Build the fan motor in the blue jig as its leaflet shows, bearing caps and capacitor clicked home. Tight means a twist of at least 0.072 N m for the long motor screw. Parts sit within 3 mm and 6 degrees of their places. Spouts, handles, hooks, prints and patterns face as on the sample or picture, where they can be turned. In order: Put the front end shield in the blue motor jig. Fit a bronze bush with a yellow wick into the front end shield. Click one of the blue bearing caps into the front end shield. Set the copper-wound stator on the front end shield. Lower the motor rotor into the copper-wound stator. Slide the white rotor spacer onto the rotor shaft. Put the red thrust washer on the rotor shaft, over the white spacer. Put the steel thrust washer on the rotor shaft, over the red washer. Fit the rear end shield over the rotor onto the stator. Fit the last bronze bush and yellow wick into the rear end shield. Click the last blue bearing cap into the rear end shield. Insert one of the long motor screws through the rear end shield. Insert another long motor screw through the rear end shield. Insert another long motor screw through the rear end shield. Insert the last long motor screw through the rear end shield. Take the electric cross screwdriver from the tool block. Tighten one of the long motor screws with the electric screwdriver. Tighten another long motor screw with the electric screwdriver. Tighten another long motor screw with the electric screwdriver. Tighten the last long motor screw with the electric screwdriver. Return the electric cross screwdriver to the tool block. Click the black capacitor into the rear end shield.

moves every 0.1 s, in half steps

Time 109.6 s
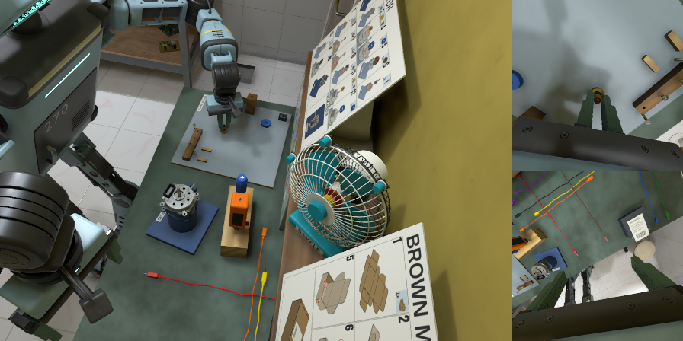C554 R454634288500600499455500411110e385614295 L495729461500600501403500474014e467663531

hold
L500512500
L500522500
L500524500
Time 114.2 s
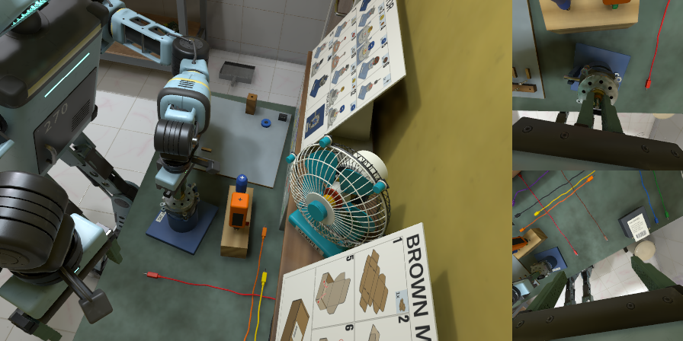C554 R454634288500600499455500411110e385614295 L471697372495600503464501407014e471651446

L502504498498500496500
L500504500496500492500
L500506502496500492500
hold
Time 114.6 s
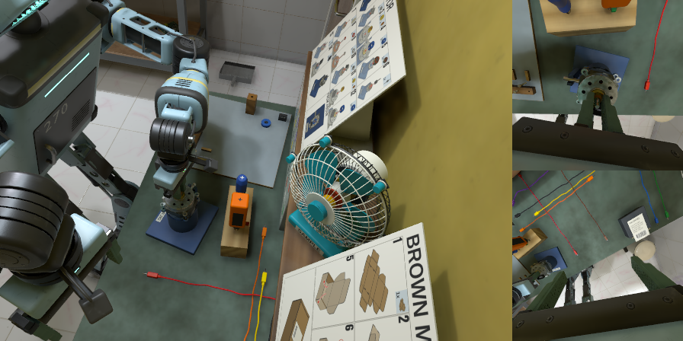C554 R454634288500600499455500411110e385614295 L471697372500600501464501407014e472651447

L498508500
hold
hold
L498500500502500506500
L498492500504500510500
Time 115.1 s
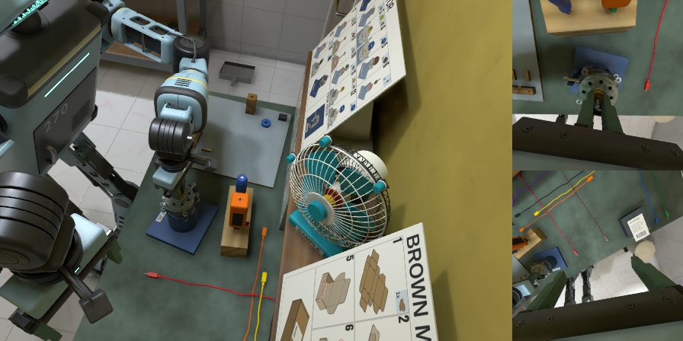C554 R454634288500600500455500411110e385614295 L471697372499600502464501407014e472651447

hold
L500496500500502502500
hold
L500498500500500502500
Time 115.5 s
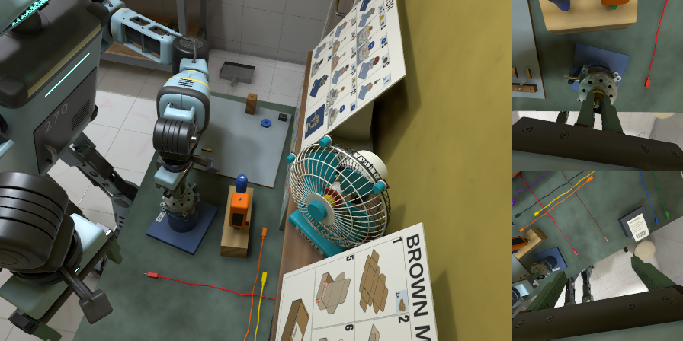C554 R454634288500600499455500411110e385614295 L471696372496600503463501407014e471651447

hold
hold
L498502500
L500506500
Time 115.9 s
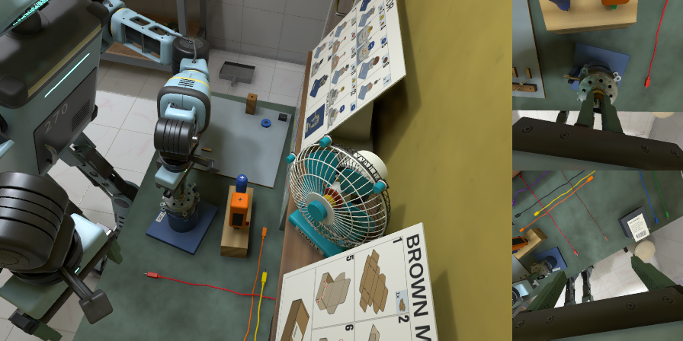C554 R454634288500600499455500411110e385614295 L471695372495600503463501407014e471651446

L500508500
L500508498
L502506498
hold
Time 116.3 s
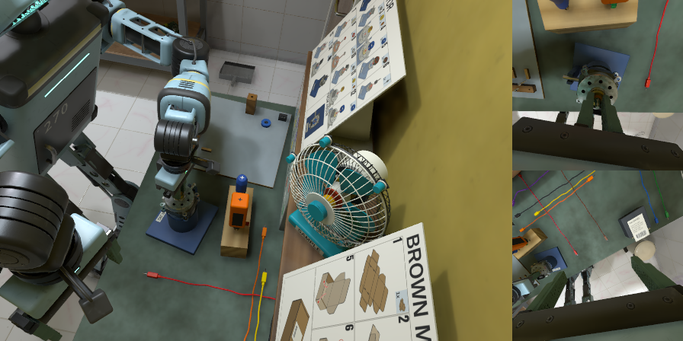C554 R454634288500600499455500411110e385614295 L471697371495600503463500407014e471652446

L502504500498500496500
L500504500496500492500
L500506500
hold
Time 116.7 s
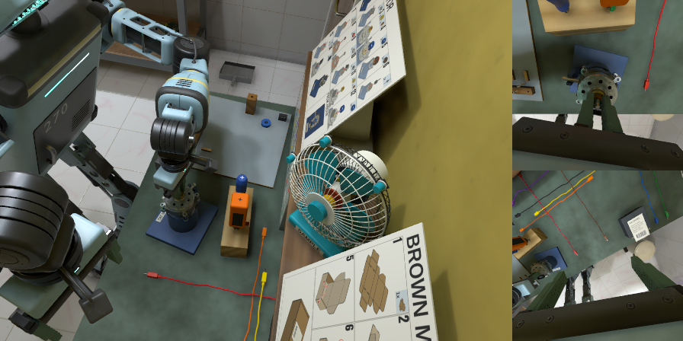C554 R454634288500600499455500411110e385614295 L471697371498600501463500407014e472652447

L500508500502500498500
hold
hold
L500500500502500504500
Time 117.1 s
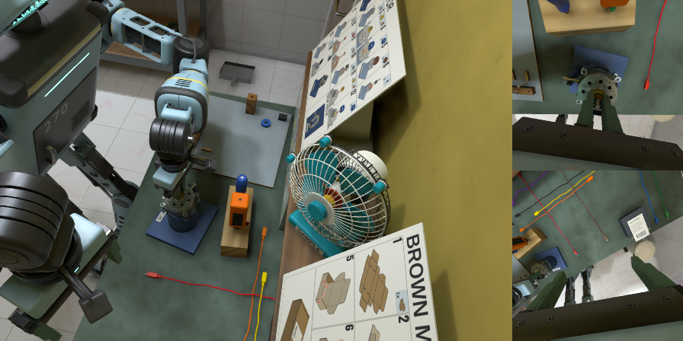C554 R454634288500600499455500411110e385614295 L471697371499600501463501407014e471651447

L500494502504500510500e498492494
L500492500
L498494500502500502500
hold
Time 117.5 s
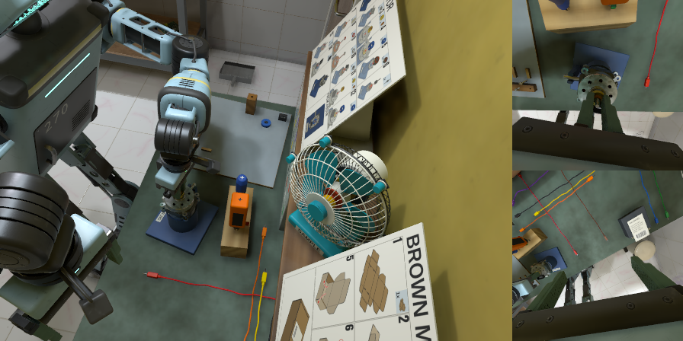C554 R454634288500600500455500411110e385614295 L471696372494600503463501407014e471650446

hold
L502502500
L502506500
L502506500
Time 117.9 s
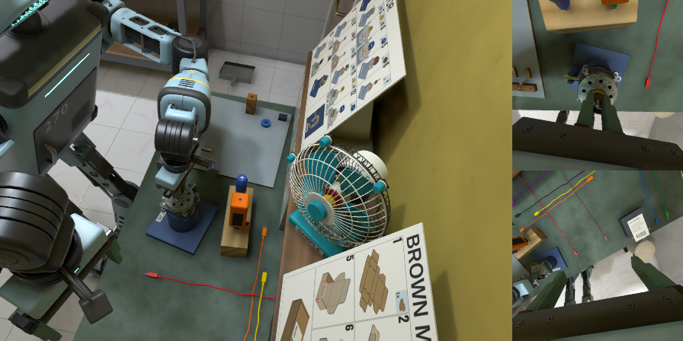C554 R454634288500600499455500411110e385614295 L471696372494600503463501407014e471651446

hold
hold
hold
L500502500
hold
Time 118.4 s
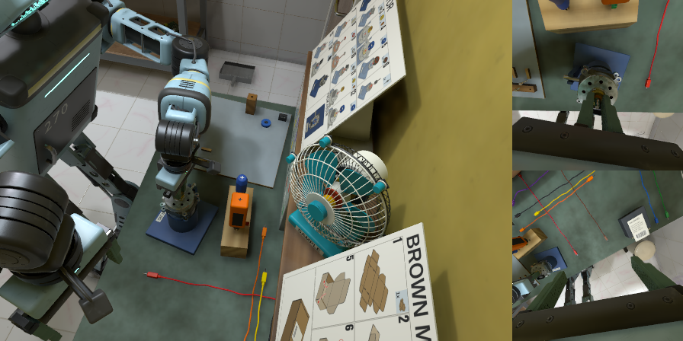C554 R454634288500600499455500411110e385614295 L471696372494600503463501407014e471651446

L502502498
hold
L500502500500500498500
L500504500498500496500
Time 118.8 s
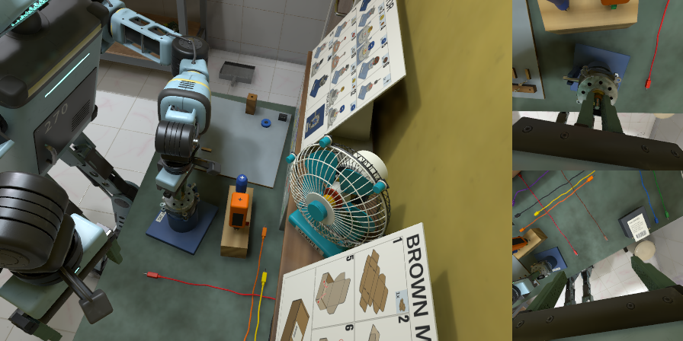C554 R454634288500600500455500411110e385614295 L471697371495600503463501407014e471651446

L500504500496500494500
L498504502496500494500
hold
L500500500500500498500
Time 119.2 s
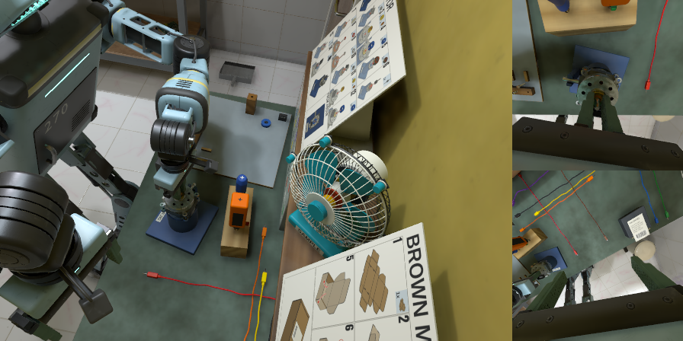C554 R454634288500600500455500411110e385614295 L471698372499600501463501407014e472651448

hold
hold
hold
L500506500
L500508500500500500506
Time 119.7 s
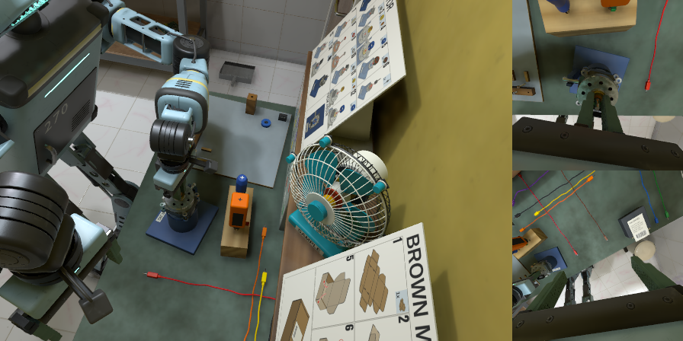C554 R454634288500600499455500411110e385614295 L471698372499600501463501407014e472651447

L500506500
hold
hold
hold
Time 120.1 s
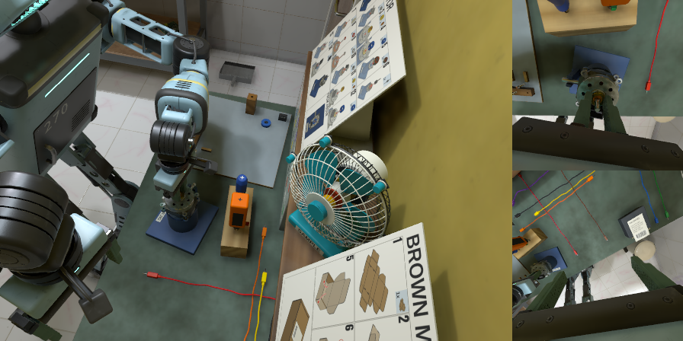C554 R454634288500600499455500411110e385614295 L471698372499600501463501407020e472652447

hold
L500482500
L502458500
L502424502
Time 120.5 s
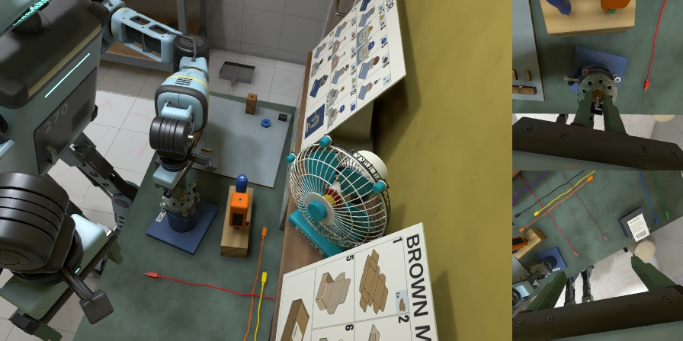C554 R454634288500600500455500411110e385614295 L472694371499600501463501407020e472649447

L506404510
L519404531e509434526
L535424556e519438555
L548468578e529468573
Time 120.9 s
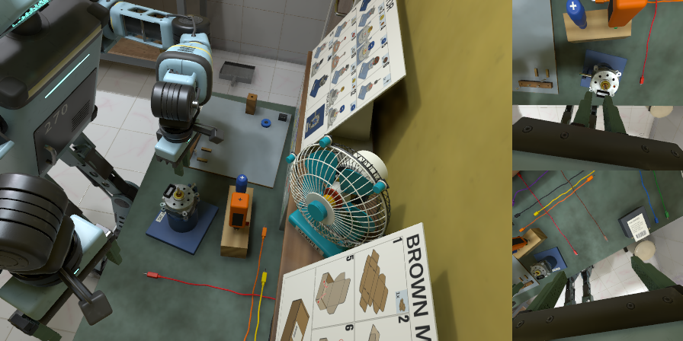C554 R454634288500600500455500411110e386614295 L475675378499600501463501407020e474637453

L554510591
L556540593
L556552589500500500504
L554554587
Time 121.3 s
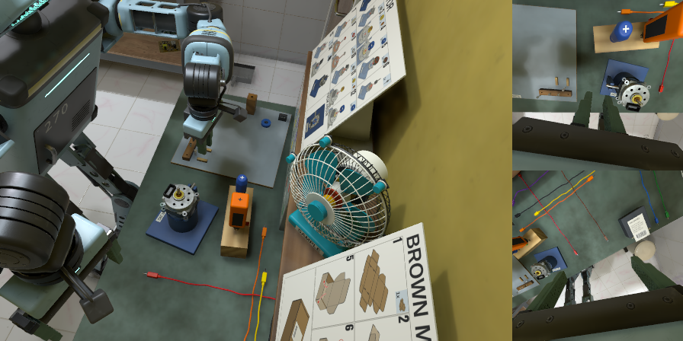C554 R454634288500600500455500411110e385614295 L487681398499600501463500407020e480641473

L552554587500500500507
L554554587e506528584
L554554587e500524582
L554554587e496524578
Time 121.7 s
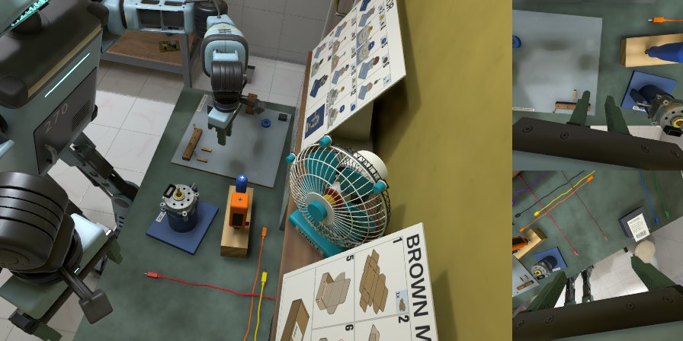C554 R454634288500600500455500411110e385614295 L497691415499600500463500407027e481648491

L552552587502500500505
L554554589
L554554587
L554554589
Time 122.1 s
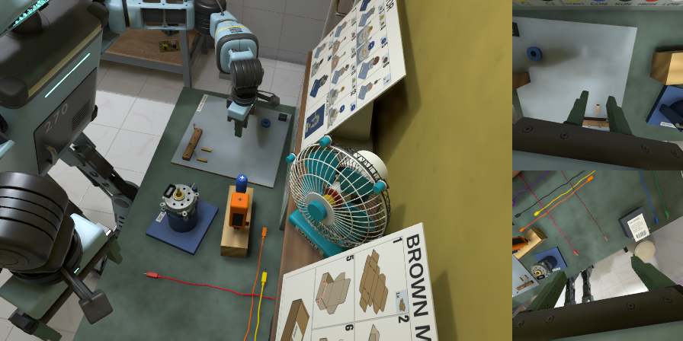C554 R454634288501600500455500411110e385614295 L510705437499600501463501407032e479654506

L554554589500500500504
L554554587e484514549
L554552585500500498503
L554554587
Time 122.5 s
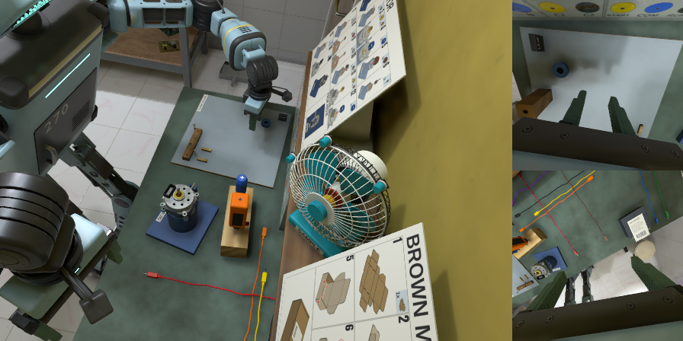C554 R454634288500600500455500411110e386614295 L522716456499600501463501407039e476658517

L550554584
L543548570
L532540552500500500506
L519530529
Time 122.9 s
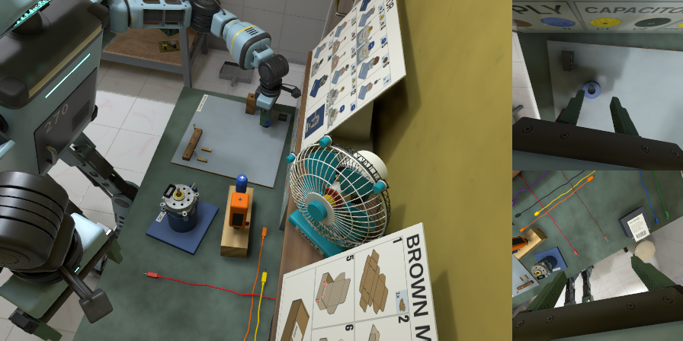C554 R454634288501600499455500411110e385614295 L531727472499600501463500407045e473662521

L508518510
L502508500
hold
hold
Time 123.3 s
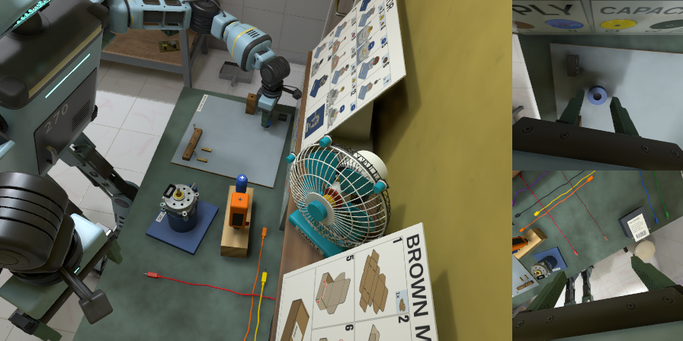C554 R454634288500600500455500411110e385614295 L532730473499600501463501407045e473663521

L498512500
L498522502
L500520502
L500512500
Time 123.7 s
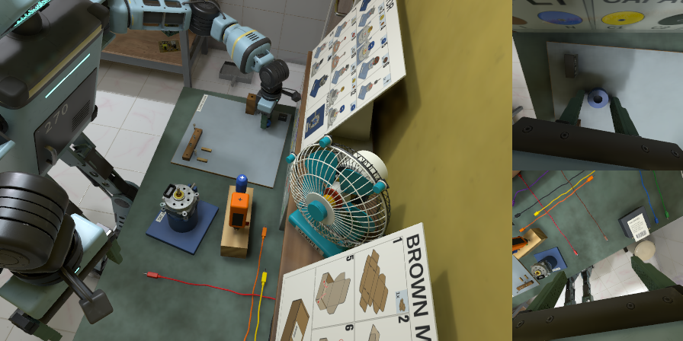C554 R454634288500600500455500411110e386614295 L532733474499600501463501407045e473665521

hold
hold
L500500500500500500481
hold
